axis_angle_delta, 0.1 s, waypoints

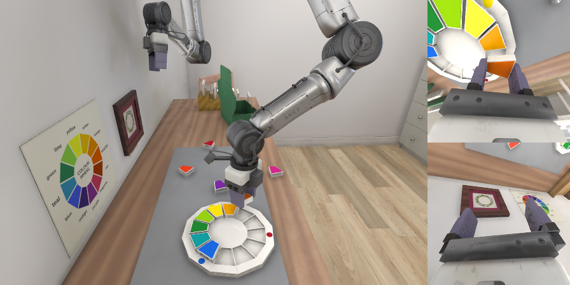R 260 -88 368, 22 19 -96, 15 96 22, 94. L 252 373 83, 0 0 -100, -97 -26 0, 43. Base. Camera 603 768 514, -49 -74 -45, -82 57 -4

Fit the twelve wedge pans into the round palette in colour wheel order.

right position: 0.0 0.0 -0.1
left position: 0.4 1.1 -0.6; rotation: 0.09 -0.11 0.99 0.7; gripper: 3.8
base: 0.0 0.0 0.0
